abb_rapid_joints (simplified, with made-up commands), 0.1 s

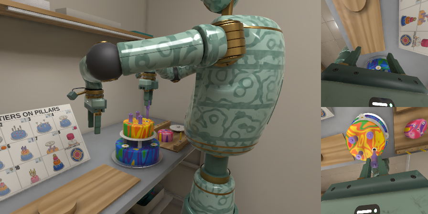R joints 63 33 -68 120 120 -134 145, 358 -118 1092, 1 1 -100, -26 -97 -1, 19. L joints 78 33 -91 89 107 -98 -43, 485 168 1031, 1 2 -100, 76 -65 0, 76. Torso joints 474. Base. Camera 53 824 1292, 24 -95 -21, -96 -26 6
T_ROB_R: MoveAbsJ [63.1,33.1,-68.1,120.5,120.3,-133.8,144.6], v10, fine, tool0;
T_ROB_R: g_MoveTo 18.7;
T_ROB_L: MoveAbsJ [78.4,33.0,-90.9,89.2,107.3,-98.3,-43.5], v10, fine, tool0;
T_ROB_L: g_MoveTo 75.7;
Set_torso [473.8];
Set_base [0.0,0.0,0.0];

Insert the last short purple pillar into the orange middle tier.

T_ROB_R: MoveAbsJ [61.2,33.0,-67.9,120.0,118.0,-133.2,143.3], v80, fine, tool0;
T_ROB_R: g_MoveTo 0.0;
Set_base [0.0,-0.1,0.0];
